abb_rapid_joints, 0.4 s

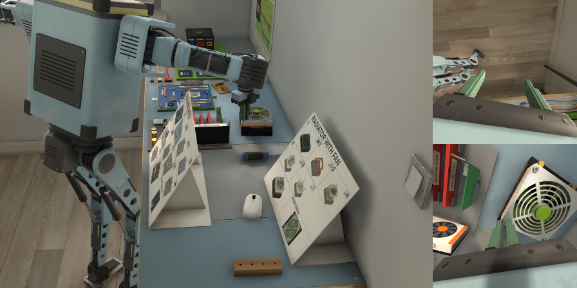R joints 86 70 -94 107 -104 70 143, 405 -393 76, 1 -1 -100, 97 -22 1, 8. L joints 119 104 -94 142 -86 98 -28, 241 419 263, 0 1 -100, 91 41 1, 82. Torso joints 482. Base. Camera -1086 -1295 1021, 70 49 -53, 58 -81 2
T_ROB_R: MoveAbsJ [86.1,70.0,-94.3,107.4,-104.3,70.5,143.1], vmax, fine, tool0;
T_ROB_R: g_MoveTo 8.0;
T_ROB_L: MoveAbsJ [118.8,104.0,-94.5,142.0,-86.3,97.7,-27.6], vmax, fine, tool0;
T_ROB_L: g_MoveTo 82.2;
Set_torso [482.0];
Set_base [0.0,0.0,0.0];

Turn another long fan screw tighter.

T_ROB_R: g_MoveTo 26.0;
T_ROB_L: MoveAbsJ [118.7,104.0,-94.6,142.0,-86.4,97.7,-27.6], vmax, fine, tool0;
Set_base [-0.1,0.0,0.0];
